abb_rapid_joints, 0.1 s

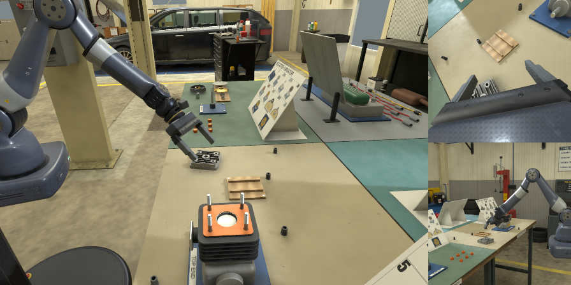R joints 5 46 89 -77 28 -74, 633 -149 109, 52 -50 -69, -70 -71 -1, 110. Torso joints 540. Base. Camera 460 -865 505, 25 85 -46, 95 -30 -3
MoveAbsJ [4.7,45.6,88.8,-77.4,27.8,-73.6], vmax, fine, tool0;
g_MoveTo 109.5;
Set_torso [539.8];
Set_base [0.0,0.0,0.0];

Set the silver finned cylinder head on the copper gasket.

MoveAbsJ [0.2,48.4,92.7,-99.5,25.7,-53.8], vmax, fine, tool0;
